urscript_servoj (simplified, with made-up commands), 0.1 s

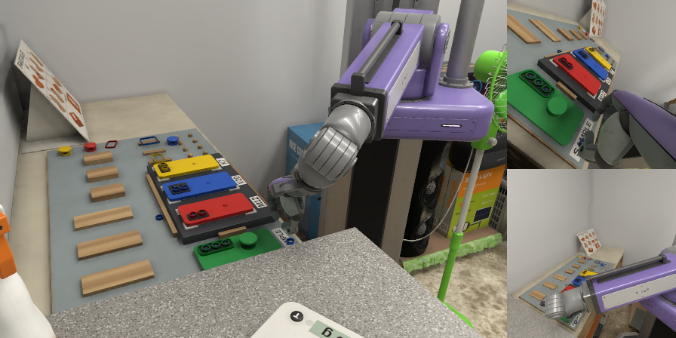R joints 24 77 7 -31 -99 125, 398 -266 49, 0 -1 -100, -85 -53 0, 6, tips 17 30 104, 18 65 105, 7 36 86, -9 31 78, -18 32 70. Torso joints 696. Base. Camera 1094 -257 526, -89 -8 -45, -9 100 0
servoj([0.4180, 1.3489, 0.007, -0.5357, -1.7208, 2.1870])
rq_move(239)
set_thumb([0.017, 0.030, 0.104])
set_index([0.018, 0.065, 0.105])
set_middle([0.007, 0.036, 0.086])
set_ring([-0.009, 0.031, 0.078])
set_little([-0.018, 0.032, 0.070])
set_torso([0.696])
set_base([0.000, 0.000, 0.0000])

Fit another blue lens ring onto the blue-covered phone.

servoj([0.3800, 1.3089, 0.010, -0.4993, -1.7240, 2.2656])
rq_move(241)
set_middle([0.006, 0.036, 0.087])
set_little([-0.018, 0.032, 0.071])
set_base([0.000, 0.000, 0.0005])
